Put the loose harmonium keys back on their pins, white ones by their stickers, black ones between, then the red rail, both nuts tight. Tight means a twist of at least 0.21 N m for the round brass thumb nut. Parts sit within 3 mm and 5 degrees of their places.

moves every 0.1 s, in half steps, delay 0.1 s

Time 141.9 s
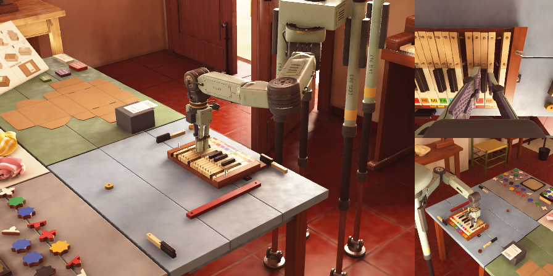C527 R488735714500600500438500578014e552665651

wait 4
R500502500
R500504500
hold
hold
hold
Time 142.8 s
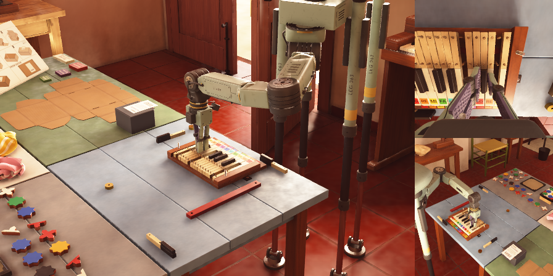C527 R488736714500600500438500578014e552665651

R500496500e502506500
R500486500
R497478504
R489476511500502500510
R473484527
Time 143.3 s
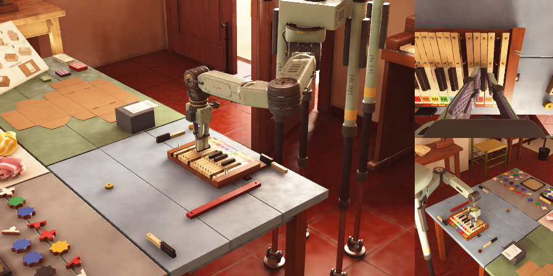C527 R487733714500600500438500578014e552665651

R457494546
R440500566500502500500
R425500580
R418500587500502500500
